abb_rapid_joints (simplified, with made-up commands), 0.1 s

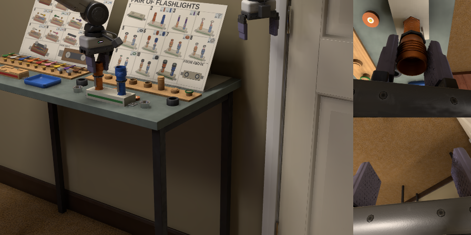R joints -48 3 0 132 0 -84 0, 103 -250 207, 0 -3 -100, 4 -100 3, 94. L joints 37 44 -104 100 35 -55 -82, 269 229 102, -1 0 -100, -32 95 0, 35. Torso joints 761. Base. Camera -1505 541 609, 89 -29 -36, -31 -95 -1
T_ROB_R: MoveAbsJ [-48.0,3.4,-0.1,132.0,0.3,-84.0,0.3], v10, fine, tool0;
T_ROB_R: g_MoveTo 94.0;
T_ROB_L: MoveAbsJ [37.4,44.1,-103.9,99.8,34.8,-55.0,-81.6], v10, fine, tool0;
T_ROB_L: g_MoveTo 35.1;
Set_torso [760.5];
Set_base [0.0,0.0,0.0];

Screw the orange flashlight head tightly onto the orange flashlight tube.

T_ROB_L: MoveAbsJ [42.7,42.7,-111.5,99.7,35.3,-52.7,-97.9], v400, fine, tool0;
T_ROB_L: g_MoveTo 25.6;
Set_base [-0.1,0.0,0.0];
